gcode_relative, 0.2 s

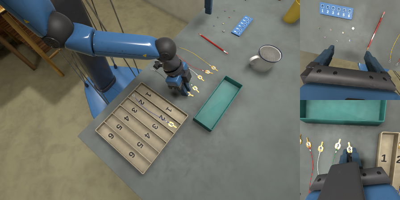R 516 21 17, 46 9 -88, 19 -98 0, 16. L 406 418 120, 22 11 -97, -4 -99 -12, 94. Camera 598 -304 625, -26 31 -91, 80 59 -3

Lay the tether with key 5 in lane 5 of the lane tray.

T1 G91 G1 X-0.7 Y-0.4 Z0.1 A0.0 B0.0 C0.0 S0.0
